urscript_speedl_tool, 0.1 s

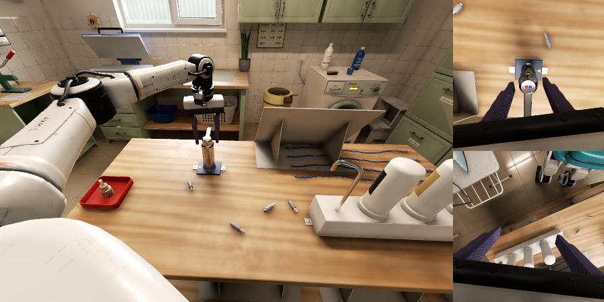R 420 50 44, 0 100 0, -82 0 58, 128. L -74 380 556, 0 100 0, -99 0 -13, 64. Head 35 38. Camera 531, 0 62 79, 100 0 0

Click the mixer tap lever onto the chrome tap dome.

speedl(in_tool([0.000, 0.000, 0.000, 0.00, 0.00, 0.00]), a=5) # right
rq_move(0) # right
speedl(in_tool([0.005, 0.001, -0.050, 0.00, 0.00, 0.00]), a=5) # left
rq_move(127) # left
set_head([0.00, 0.00])
